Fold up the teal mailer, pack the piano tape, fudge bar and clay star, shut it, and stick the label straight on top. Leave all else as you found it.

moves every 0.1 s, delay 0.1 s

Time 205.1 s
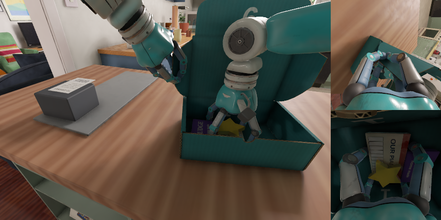C532 R538560322505600499447503585103t500448624i566500624m500564624r447500624e579490267 L504529336552575540499453588001t500507623i507500622m500492624r493500622e426437313 E520531

R491499489500508500500i482502503m501483503r516502500 L498498495i464497459m499530478r537498453
R491498489500509500500i482502503m501483503r516502500e502497500 L498498495i464497459m499530478r537498453
R491498489500508500500i482502503m501483503r516502500 L498498496i463497459r537498453
R492498491500506500500i482502503m501482502r515502499 L498498496i463497459r537498453
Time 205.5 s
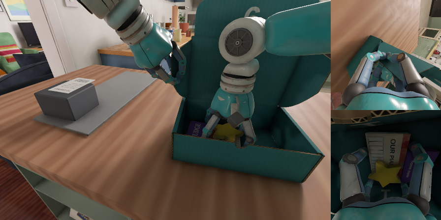C532 R534560318504600498458503591103t500448624i566500624m500564624r447500624e580489267 L503529335552575540499453588001t500507623i507500622m500492624r493500622e425437313 E520531

R494498494500505500500i482502503m501482502r516502499 Li463497459r537498453
R497498496i482502503m501482502r516502499 L499498498i463497459r537498453
Ri482502503m501483502r515502500 Li463497459r537498453
Ri482502503m501483502r515502500 Li463497459r537498453
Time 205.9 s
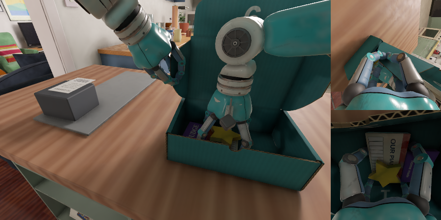C532 R532560315504600498463503593103t500448624i566500624m500564624r447500624e580489267 L503529334553575540499453588002t500507623i507500622m500492624r493500622e424437313 E520531

Ri482502503m501483502r515502500 Li463497459r537498453
Rt500503500i487502503m501487502r512502500 Li463497459r537498453
Rt500501500i496501501m500496501r504501500 Li463497459r537498453
Rt500499500i501500500m500501500r499500500 Li463497459r537498453
Rt500498500i502500500m500502500r498500500 Li463497459r537498453
Rt500496500i503500500m500502500r497500500 Li463497459r537498453
Rt500495501i502500501m500503501r496500501 Li463497459r537498453
Rt500486500i502500500m500505500r483500500 Li463497459r537498453
Rt500487500 Li463497459r537498453
Rt500489499i501500500 Li463497459r537498453
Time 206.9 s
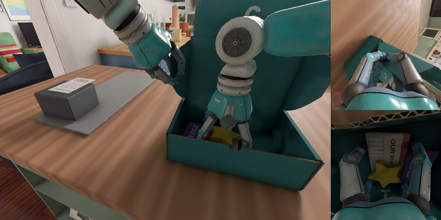C532 R532560316504600498463503593122t500436625i572500624m500571624r434500624e580489267 L503529334553575540499453588001t500507623i507500622m500492624r493500622e424437313 E520531

Rt500495499 Li463497459r537498453
Li463497459r537498453
Rt500499499 Li463497459r537498453
Li463497459r537498453
Li463497459r537498453
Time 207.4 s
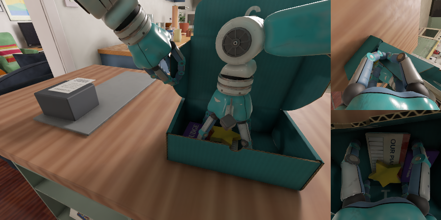C532 R532560316504600498463503593126t500428623i573500624m500573623r428500624e580489267 L503529334553575540499453588001t500507623i507500622m500492624r493500622e424437313 E520531

Li463497459r537498453
Li463497459r537498453
Li463497459r537498453
R499497500 Li463497459r537498453
R499495500 Li463497459r537498453
R500490499 Li463497459r537498453
R500485499 Li463497459r537498453
R500479499 Li463497459r537498453
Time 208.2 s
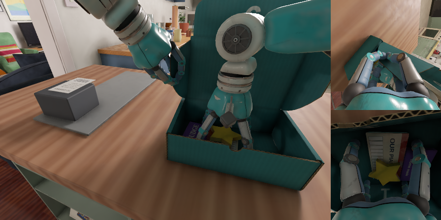C532 R532557316504600498463503593126t500428623i573500624m500573623r428500624e581488267 L503529334553575540499453588002t500507623i507500622m500492624r493500622e424437313 E520531

R500473499500500499500 Li463497459r537498453
R503466495 Li463497459r537498453
R506461491 Li463497459r537498453
R510462485 Li463497459r537498453
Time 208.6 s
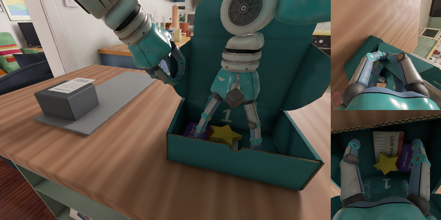C532 R533545314505600498463503593126t500428623i573500624m500573623r428500624e585480268 L503529334553575540499453588002t500507623i507500622m500492624r493500622e424437313 E520531

R511466482 Li463497459r537498453
R508479487 Li463497459r537498453
Li463497459r537498453
Li463497459m500530477r537498453
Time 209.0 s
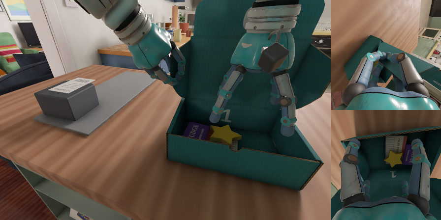C532 R537534309505600499463503593126t500428623i573500624m500573623r428500624e592476266 L503529334552575540499453588002t500507623i507500622m500492624r493500622e424437313 E520531

Li463497459r537498453
Li463497459r537498453
Li463497459r537498453
R506494487501499502500t500509500i492500500m500492500r508500500 Lt500480487i463497459r537498453
R518486464502498506500t500512500i488500500m500488500r512500500e541494479 Li463497459r537498453
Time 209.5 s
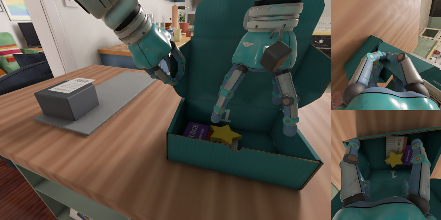C532 R537534308504600498463503593126t500428623i572500624m500572623r428500624e594476265 L503529334553575540499453588001t500507623i507500622m500492624r493500622e424437313 E520531

R533483453503497509500t500511499i490500499m500489499r510500499e559493464 Li463497459r537498453
R545485457503496511500t500508500i492500499m500492499r508500499 Lt500480486i463497459r537498453
R553489467502496511500t500504501i491500501m500490501r509500501 Li463497459r537498453
R560492476503496510500t500496500i499500500m500498500r502500500 Li463497459r537498453
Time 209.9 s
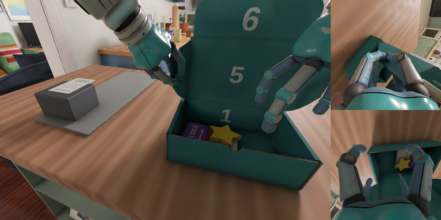C532 R553528292491600503458493591103t500442623i558500623m500558623r442500623e620474245 L503529334553575540499453588002t500507623i507500622m500492624r493500622e424437313 E520531

R562494482503496510500t500499500i500500499 Li463497459r537498453
R562494486503496510500t500502499i501500499 Li463497459r537498453
R553494502502497508500t500510501i487500500m500486500r514500500 Li463497459r537498453
R538495527501498504500t500520500i470500498m500470498r530500498 Li463497459r537498453
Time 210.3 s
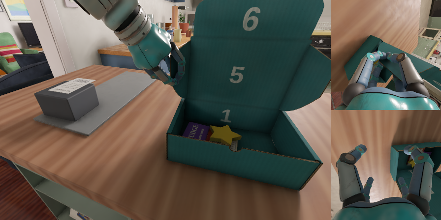C532 R576526285477597506455484588102t500441623i557500623m500556623r443500624e633473225 L503529334552575540499453588002t500507623i507500622m500492624r493500622e424437313 E520531

R517496541501499501500t500499500i503500500m500503500r497500500 Li463497459r537498453
R496496541r487500499 Li463497459r537498453
R481497527e485499530 L501498497500495499500i463497459r537498453
R473498510e489499520 L504498494500487498500i463497459r537498453e514502501
